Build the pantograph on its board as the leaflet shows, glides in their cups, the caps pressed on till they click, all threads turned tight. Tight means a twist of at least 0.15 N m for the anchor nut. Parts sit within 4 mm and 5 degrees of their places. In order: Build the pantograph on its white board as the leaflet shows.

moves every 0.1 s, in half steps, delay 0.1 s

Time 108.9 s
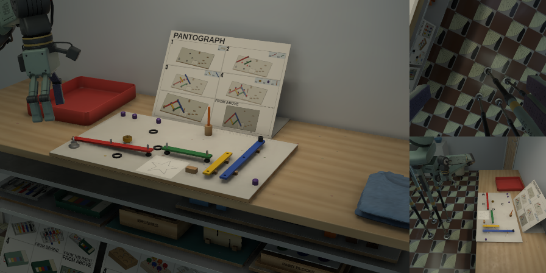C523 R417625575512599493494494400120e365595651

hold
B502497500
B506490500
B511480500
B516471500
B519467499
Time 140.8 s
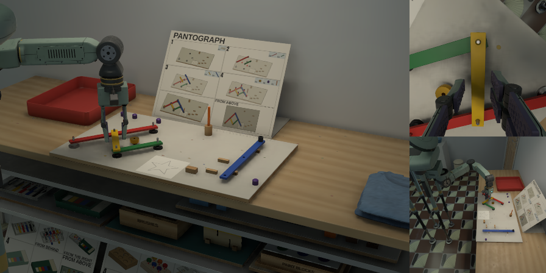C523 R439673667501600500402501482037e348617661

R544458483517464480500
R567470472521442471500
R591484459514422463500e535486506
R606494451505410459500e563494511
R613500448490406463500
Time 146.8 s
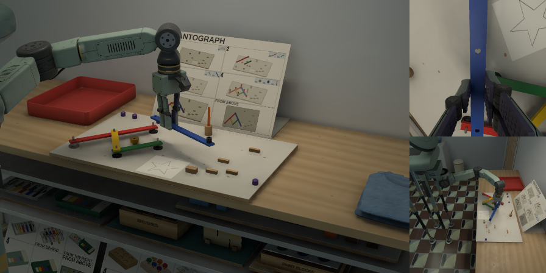C523 R476667671501600500415501447019e387622663

R454502541502560501500
R462514532500548500500
R472526522500534500500
R485532511500520500500
R495526504
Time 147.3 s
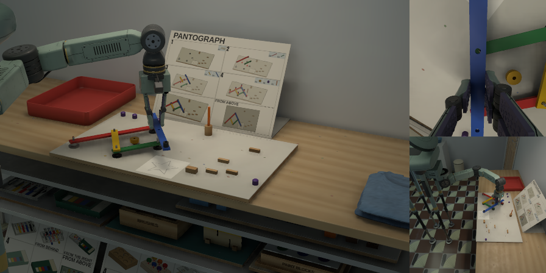C523 R467671678501600501402501482019e378625665

R499516502
hold
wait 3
R501502498
R501506498500502500500
R500510500
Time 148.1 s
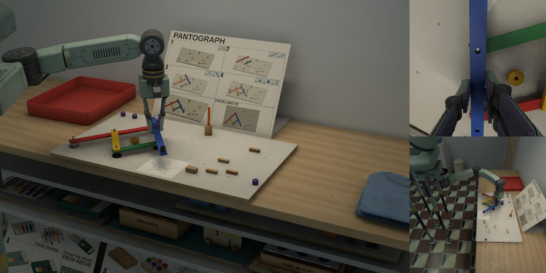C523 R467674678501600501402501483019e378626665

R500510500
R500510500
R500510500
R500510500
R500510500
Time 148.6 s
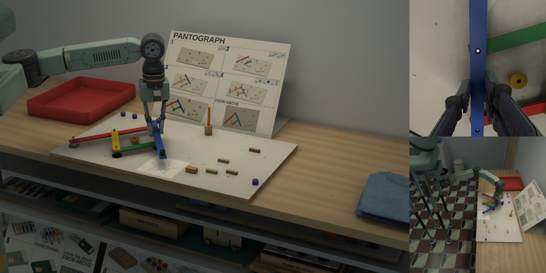C523 R467676678501600501401501484019e378627665

R500510500
R500508500
hold
hold
R500500500500500500514
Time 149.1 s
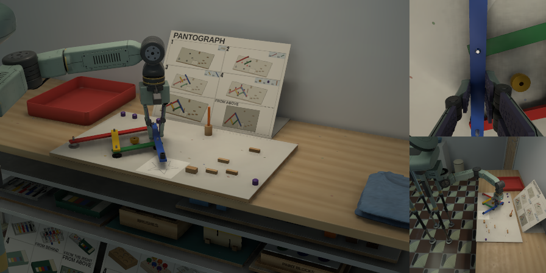C523 R467678678501600501401501484019e378628665

hold
hold
hold
hold
hold
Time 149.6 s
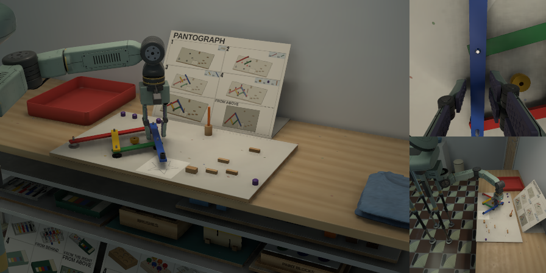C523 R467678678501600501401501484033e378628665

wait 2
R500488500500500500510
R499472502500498500500
R497456500505494496500
R494452498509486491500
R485460494514468483500
R476474493519450474500
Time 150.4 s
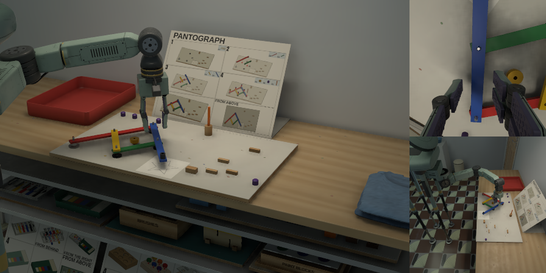C523 R466669678505600505403506476043e373623665

R465486490516432470500e420510499
R458496487507420470500
R456500486497414473500
R453500484491414479500
R460500484488422482500
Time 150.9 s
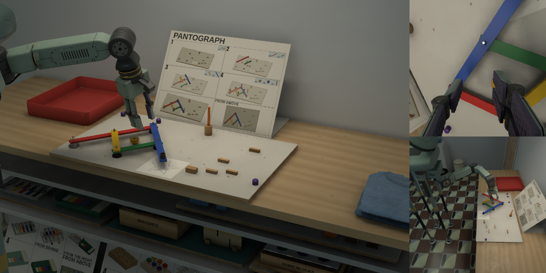C523 R456667675519596523443530423043e354626664

R465502487490434483500
R474500491493452485500
R483500496498470489500
R494500498499486494500
hold
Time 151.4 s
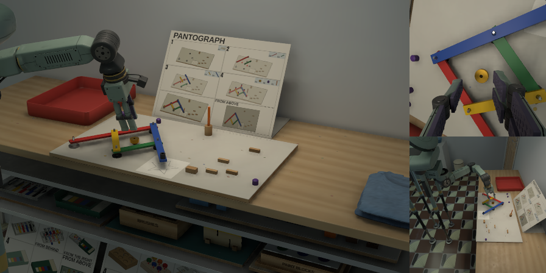C523 R449667672521594526487529405043e348627662

R500500500
hold
R500500500499500502500
R502500504493500507500
R505504506483500513500e534498507
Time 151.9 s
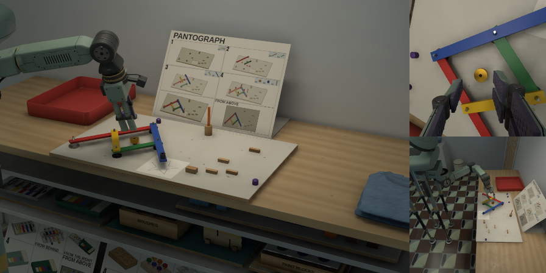C523 R449667672519595524487527405043e349627663

R511518513472500522500e553504511
R511532515465500529500e568506512
R511548513471500523500
R505556506482500514500
R502552501
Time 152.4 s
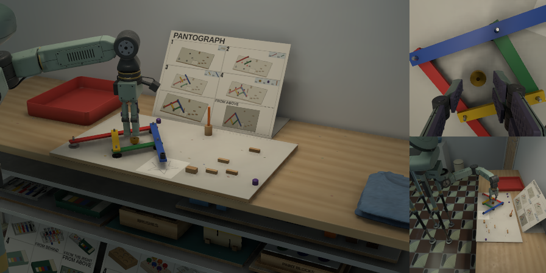C523 R451676675501600501484501401043e362630665

R500540500499500502474
R500520500
hold
hold
hold
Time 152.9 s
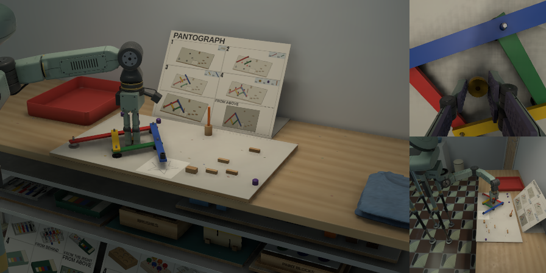C523 R451681675500600500484500401027e362632665

hold
hold
hold
hold
hold
